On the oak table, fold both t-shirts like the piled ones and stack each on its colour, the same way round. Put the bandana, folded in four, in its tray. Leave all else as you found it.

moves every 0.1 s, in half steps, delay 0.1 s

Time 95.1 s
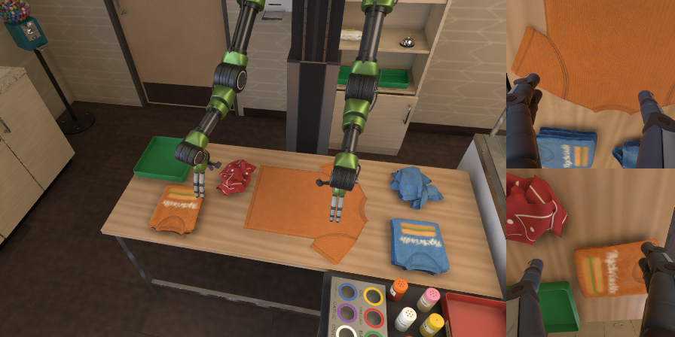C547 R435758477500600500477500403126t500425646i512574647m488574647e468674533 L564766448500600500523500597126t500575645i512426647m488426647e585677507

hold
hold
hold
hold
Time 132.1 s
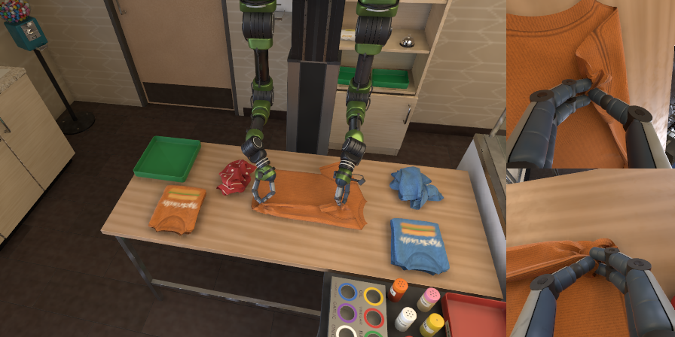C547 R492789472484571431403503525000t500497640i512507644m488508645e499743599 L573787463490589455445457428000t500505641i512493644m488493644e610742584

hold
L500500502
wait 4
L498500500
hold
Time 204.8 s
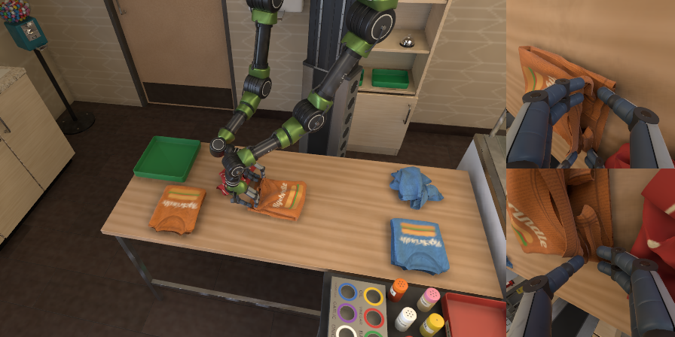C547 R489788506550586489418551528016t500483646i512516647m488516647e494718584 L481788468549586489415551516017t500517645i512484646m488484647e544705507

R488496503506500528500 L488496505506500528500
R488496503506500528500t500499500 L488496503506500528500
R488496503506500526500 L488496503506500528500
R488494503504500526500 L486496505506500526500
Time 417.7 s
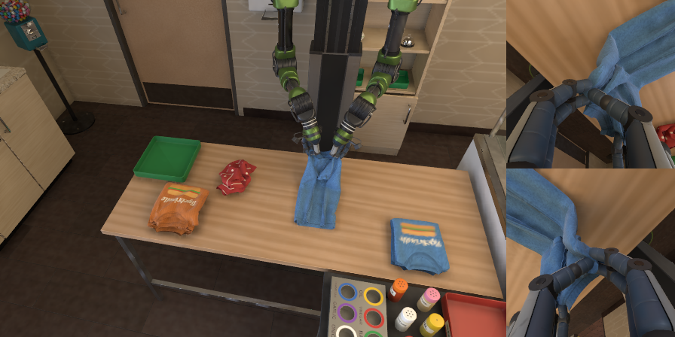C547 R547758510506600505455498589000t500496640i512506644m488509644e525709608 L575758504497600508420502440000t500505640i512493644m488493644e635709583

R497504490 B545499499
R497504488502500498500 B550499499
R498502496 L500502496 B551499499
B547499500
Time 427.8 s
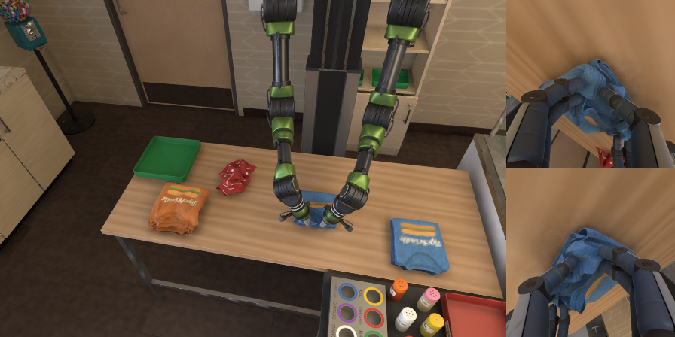C547 R531786449514591539452472583025t500476646i512518647m488518647e516708526 L559786442505591541421528446021t500520646i512482646m488482647e606707505

R494496476472502506500t500504499 L496496476472498506500
R494498476472500506500 L496498476472498506500
R494498474472500506500 L496498474472500506500
R494498474474500506500 L496500474474500504500
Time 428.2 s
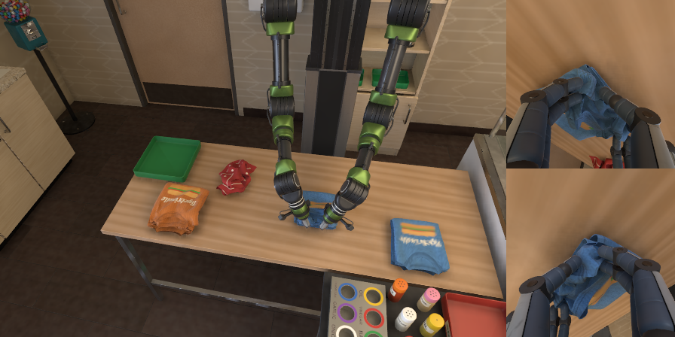C547 R530786445511596527453481586022t500479645i512518647m488519647e517710529 L558786438501596529420519443021t500520646i512481646m488481647e608709508

R494498472476500504500 L496500472476500504500
R492500473476500504500 L495500470476500504500
R492502473476498504500 L495500470478502506500
R491502471478498506500 L495502470478502506500
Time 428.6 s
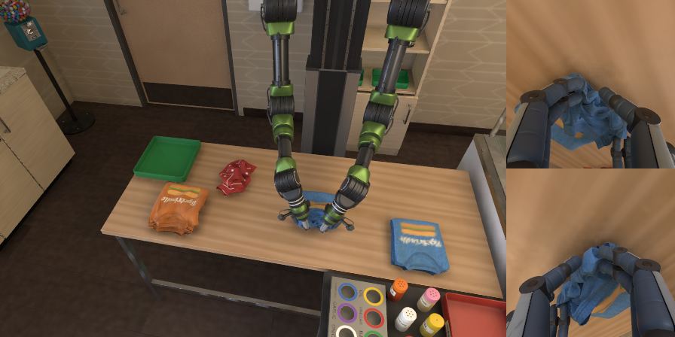C547 R529786440509599514454491588022t500480645i512518647m488519647e517711532 L558786434499599517420509441021t500520646i512481646m488481647e609711511

R491500471478498506500 L495502470478504506500
R492500473480496504500 L496502472480504504500
R494498474480496504500 L496500474480504504500
R494494476482496504500 L496494476482504504500
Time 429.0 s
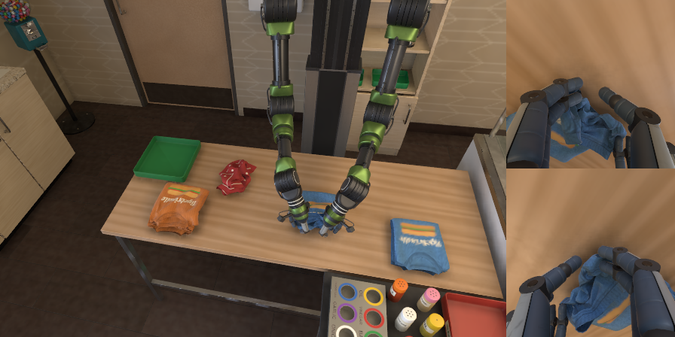C547 R527787435506600503452500588022t500480645i512518647m488519647e517712533 L557787428496600506419500442021t500520646i512481646m488481647e609711512

R494488480482494504500 L496486478482504506500
R495480484486494503500 L498478482484506503500
R495472488488494503500 L499472488488506503500
R497466494 L499466494492506503500
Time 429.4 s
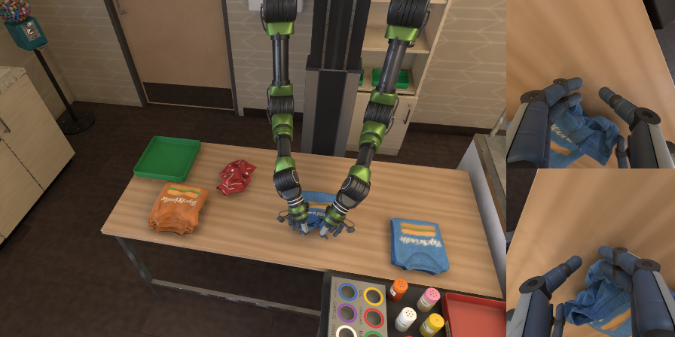C547 R526785431504600495450507586022t500480645i512518647m488519647e517712534 L556785425494600497417494444021t500520646i512481646m488481647e610712513

R498462502496496500500 L502462502
R501456510498496500500 L505456510498504500500
R504452518498496500500m500499500 L506452518
R504450524t500501500 L508450521500504500500
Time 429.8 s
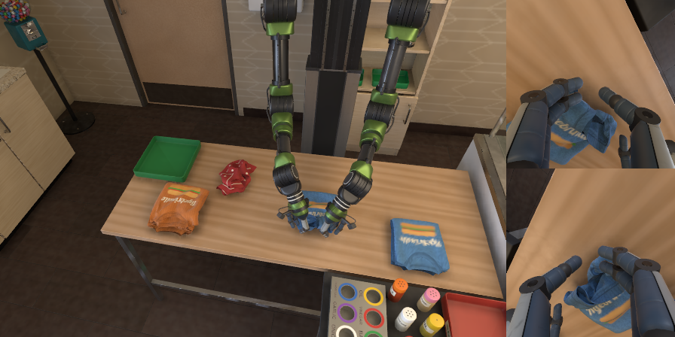C547 R526778432504600492447509585022t500480645i512518647m488518647e517713537 L556778425493600495416491447021t500520646i512481646m488481647e611713515

R504454528500496500500 L508454527500504500500
R505460530 L509462529
R507470532 L509470529t500499500i500501500m500501500
R507482532500498500500 L509482531500502500500
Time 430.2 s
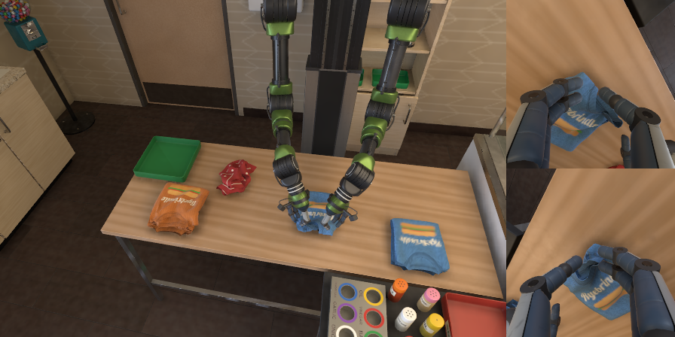C547 R527772435504600492446509584021t500480645i512518647m488518647e517714541 L558772428493600494415491448021t500520646i512481646m488481647e613714519

R507490534 L509490533
R507496536502496502500 L511496535500504498500
R509498537m500499500 L511498539
R510500541t500501500i500499500m500499500 L512500541502502498500
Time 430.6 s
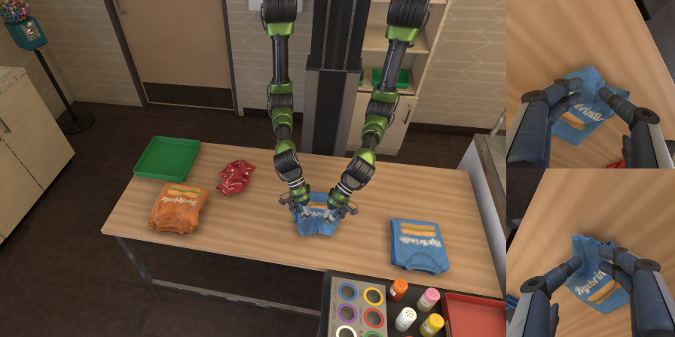C547 R528771440503600492445509583020t500480645i512518647m488518647e517716546 L559771433493600494414491449019t500519646i512482646m488482647e615715523

R510500545502498502500m500500499 L512500545502502498500
R510500549m500501500 L512500547502502498500
R511500551502498502500m500501500 L513500551504502498500
R511502555504498502500 L515500553504502496500
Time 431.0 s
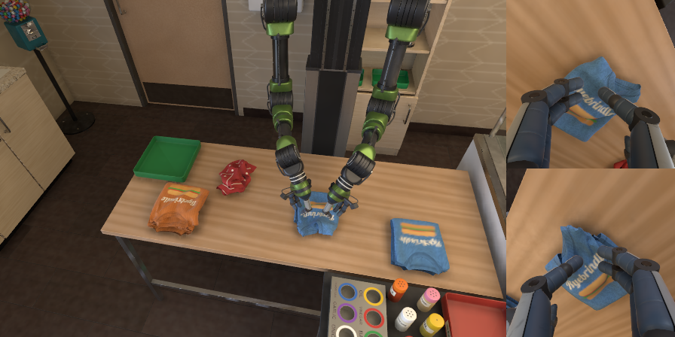C547 R530771447503600493444507582019t500481645i512517646m488517646e517717551 L561771440494600495413493450019t500519646i512482646m488482647e617717529

R511502557504498502500 L515502557
R513504559506498501500m500499500 L515504559504502496500
R513504559 L513504559
R510502543 L510502543
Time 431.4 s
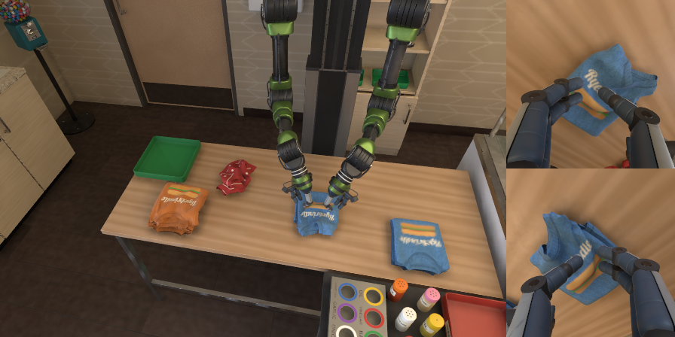C547 R531771456502600496443505582019t500481645i512517646m488517646e517718559 L563771449496600497413495451019t500519646i512482646m488482647e620718535

R504502528 L506500528502500498500
hold
R500500504 L502500504
hold
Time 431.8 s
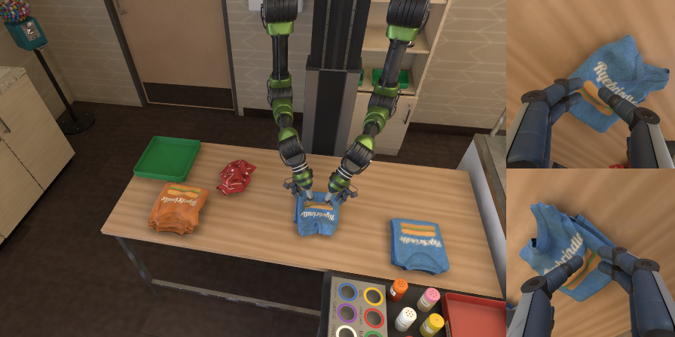C547 R532772460502600496443504582019t500481645i512517646m488517646e517718563 L564772453498600498413497451019t500519646i512482646m488482647e622718539

hold
R506500524502500502500 L504500524
R510504545504500502500 L510504543502500498500
R514508563506500503500 L514506563504502496500
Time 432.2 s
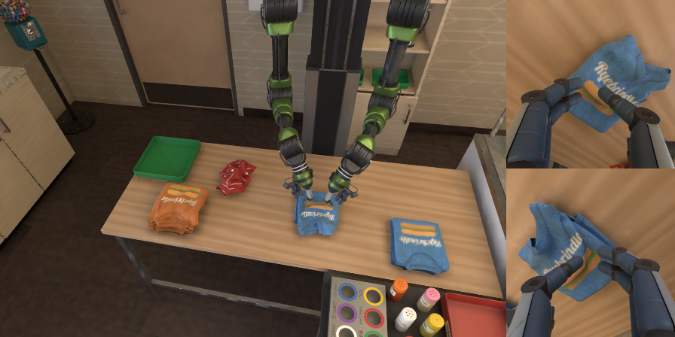C547 R533772462501600497443503582019t500481645i512517646m488517646e517718564 L565772454498600498413497451019t500519646i512482646m488482647e622718540

R514508567 L516506567
R511506551 L513506551
L509504529502500498500
hold
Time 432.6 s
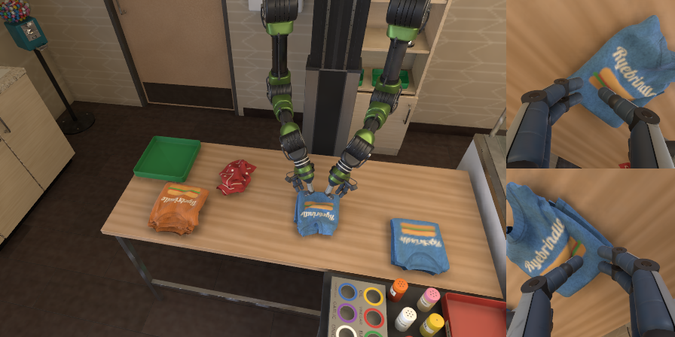C547 R535773471500600499443501582019t500481645i512517646m488517646e517719571 L567773463499600500412499452019t500519646i512482646m488482647e626719546

hold
hold
hold
R505502508500484500500m500501500 L501502508500514500500
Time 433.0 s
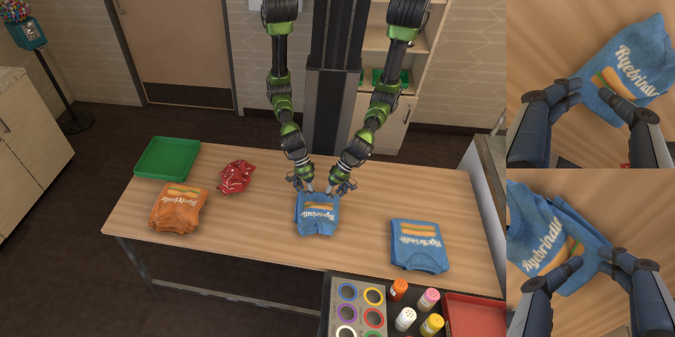C547 R535773471500600500443500582019t500481645i512517646m488517646e517719572 L567773464500600500412500452019t500519646i512482646m488482647e626719547

R507508513500472502500t500499500i500501500 L501508514500528500500
R509514515502462502500 L503514516500538498500
R509518513502460502500m500501500 L503518516500540498500t500501500i500499500m500499500
R509520513502462500500 L503520514500538498500
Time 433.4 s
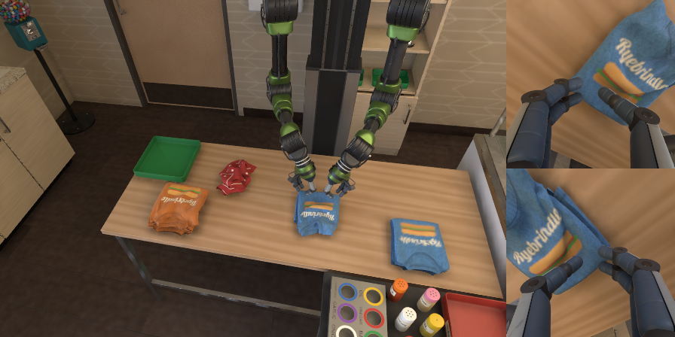C547 R536775473499600500432499573020t500481645i512518647m488517646e517719572 L567775466501600500407501464019t500519646i512482646m488482647e626719547

R509520511500464500500m500501500 L503520514500536500500
R507522511500468500500 L503522514502532500500
R507522511500472500500 L503522512502528500500
R507524509500476500500 L501524510500524500500
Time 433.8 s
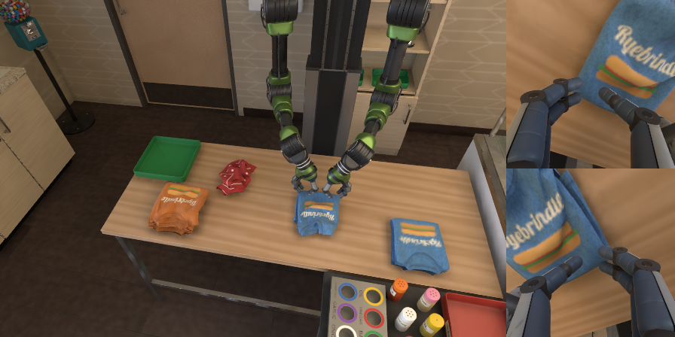C547 R537779475499600500418499557021t500480645i512518647m488518646e517719571 L568779468501600500401501485021t500520646i512481646m488481647e625719546

R505526508500480500500 L501526508500520500500
R503526506500486500500 L501526506500514500500
R502526504500490500500 L503526506
R500530504 L500528504500504500500
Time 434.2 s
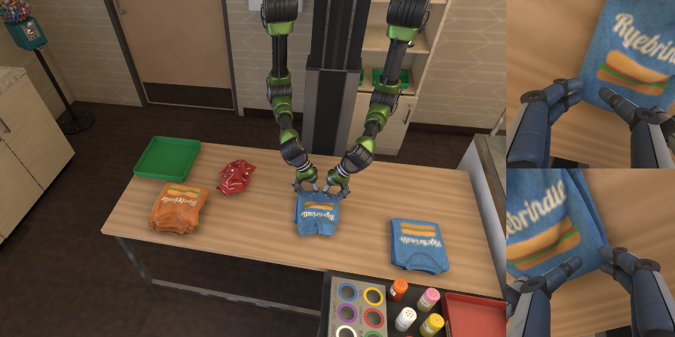C547 R538783476499600500413499550021t500480645i512518647m488518646e517719570 L568782469502600500400502493021t500520646i512481646m488481647e625719546

R500532502 L500532504
R500534504 L500534502
R500532502 L500532502
R500528502 L500528502
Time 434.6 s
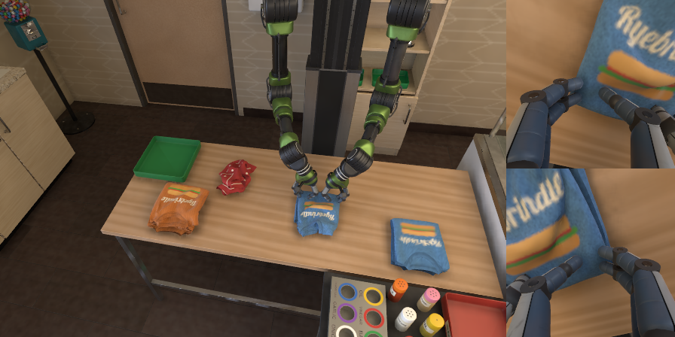C547 R538788476499600500412499548021t500480645i512518647m488518646e517719569 L568788469502600500400502495021t500520646i512481646m488481647e625719545

R500524502 L502524502
R500518502 L500518502
R500514502 L500514502
L500510502
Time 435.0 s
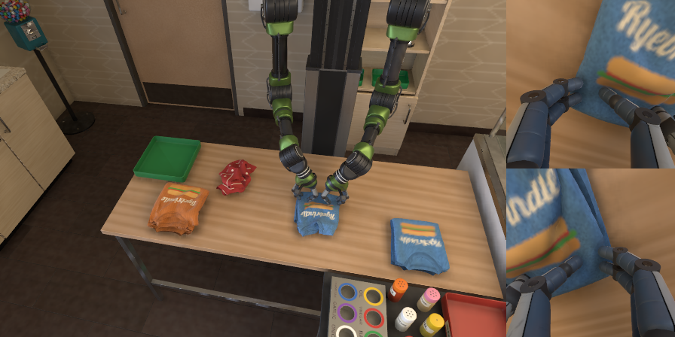C547 R538791476499600500412499548021t500481645i512518647m488518646e517719568 L568791469502600500400502494021t500519646i512481646m488482647e624719544

R500506502t500499500m500501501
Lt500501500
hold
Rt500499501i500501500 Lm500499500
Rm500502501
hold
R502504502t500506498i500495499m500496499 Lt500495499i500504499m500504499
Rt500512495i500490497m500490497 Lt500489496i500509497m500509497
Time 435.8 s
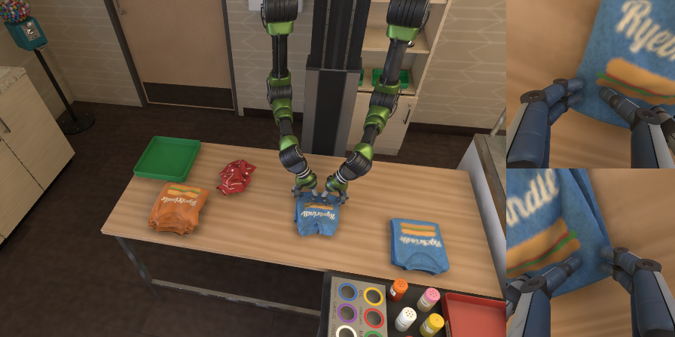C547 R538792476499600500412499548021t500480646i512519646m488518646e517719568 L568792469501600500400501494021t500519645i512481646m488481646e624719544

Rt500515494i500487496m500488496 Lt500484494i500513496m500513496
Rt500510496i500491497 Lt500488495i500510497m500510497
Rt500507498i500493498m500494499 L500500502t500492497
Rt500504499i500496499m500497500 Lt500496499m500503500
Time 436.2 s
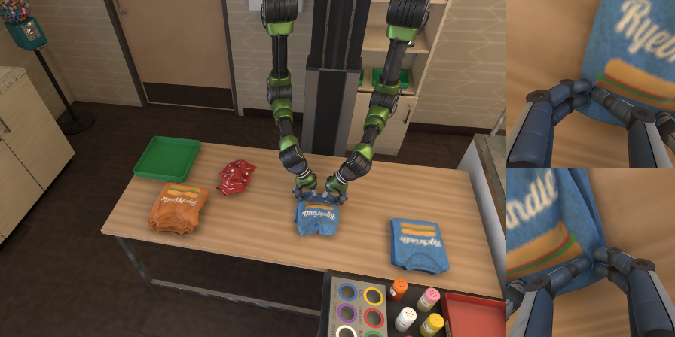C547 R538792476499600500412499548001t500491641i512509644m488509643e517719568 L568792469501600500400501495000t500508641i512491644m488492643e624719544

Rt500505498i500496499m500497500
R500502502t500508496i500494498m500494498 Lt500495499i500504500m500503500
Rt500511495i500492497m500492497 L500500502t500492497i500505498m500505498
R502500500t500516492i500488495m500489495 Lt500488495i500509497m500508497
Rt500519490i500486494m500486494 L498500502t500486493i500511495m500510496
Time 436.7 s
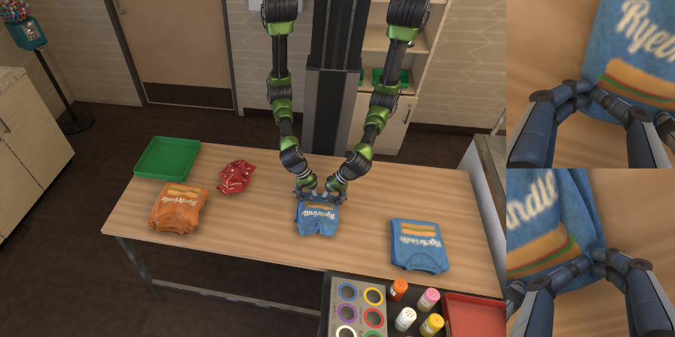C547 R538792476499600500412499548000t500492641i512507643m488507643e517719568 L568792469502600500400502495000t500507642i512493644m488495643e624719544

Rt500521488i500484492m500484492 Lt500483491i500514494m500511495
Rt500521488i500483492m500483492 L498498500t500484491
Lt500485492i500512495m500509496
Lt500480488i500517492m500513493
R500500502m500483492 Lt500479487i500518491m500514493
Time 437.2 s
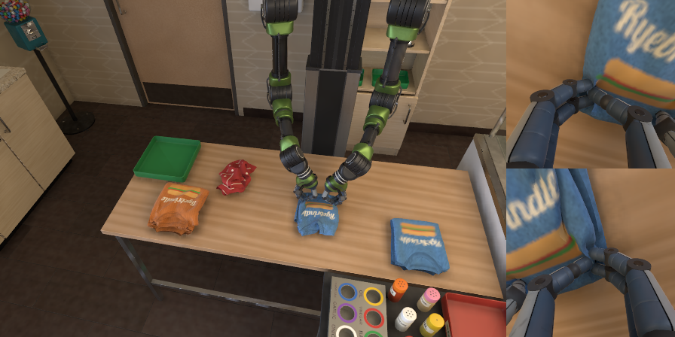C547 R538792475499600500412499548000t500494641i512506644m488506643e517719568 L567792469502600500400502495000t500505641i512494644m488498642e624719544

Lt500479487
Rt500521487i500483491 Lt500479487i500519491
L500500502m500512493
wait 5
R500492500 L500492500
R500484500 L500482500
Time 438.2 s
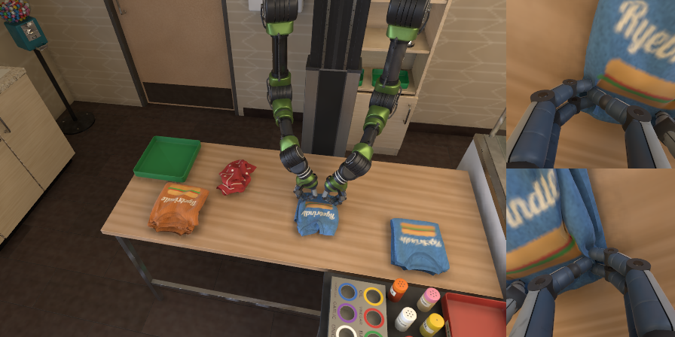C547 R538792475499600500412499548000t500494641i512506644m488506643e517719568 L567792469502600500400502494000t500504641i512494644m488500642e624719544

R500476500 L500476500
R500474500 L500472500
R500472500 L502472500
R500472500 L502472500
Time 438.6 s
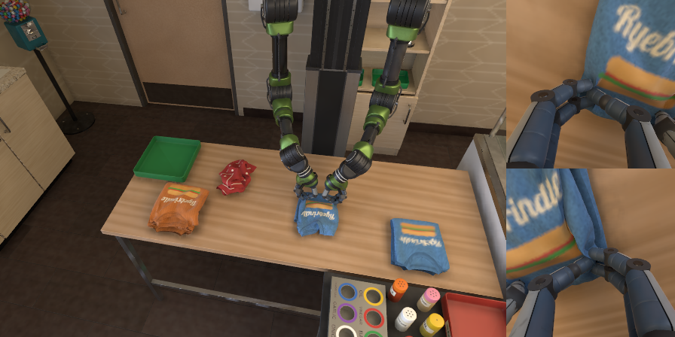C547 R538789475499600500412499548000t500494641i512506644m488506644e517719568 L567789469501600500400502495000t500504641i512494644m488500642e624719544

R500472500 L502472500m500513493
R498472500 L500472500
R498470498 L500470498
R498472500 L500472498
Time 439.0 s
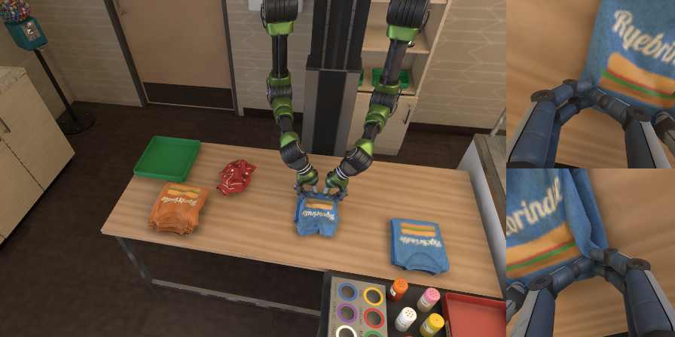C547 R538784475499600500412499548000t500494641i512506643m488506644e517719569 L567784468501600500400502494000t500504641i512494644m488500642e625719545

R500472500 L500470498
R500474500 L500474500
R500480500 L500480500
hold
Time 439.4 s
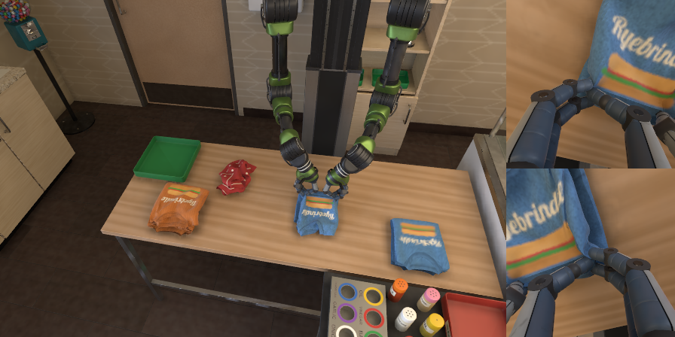C547 R538780474499600500412499548000t500494641i512506643m488506644e517719569 L567780468501600500400501495000t500504641i512494644m488500642e625719545

hold
hold
R500498502
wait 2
R500486500498500500500 L500486500498502502500
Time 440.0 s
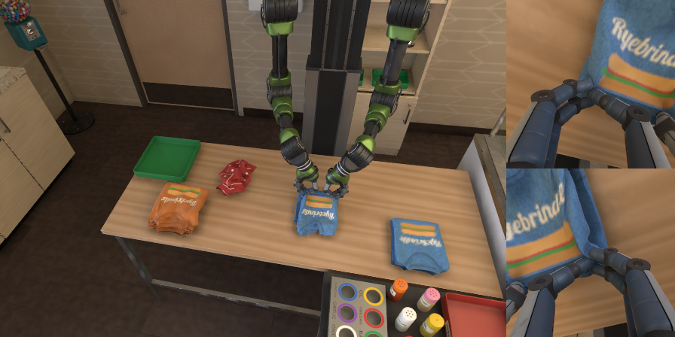C547 R538779474499600500412499548000t500494641i512506643m488506644e517719569 L567779468502600500400502494000t500504641i512494644m488500642e625719545

R500472498494500499500 L500472498494502503500
R497460494492500499500 L499460494492500505500
R497456494490500499500 L499456492491500507500
R497454490490500499500 L499456490491500507500
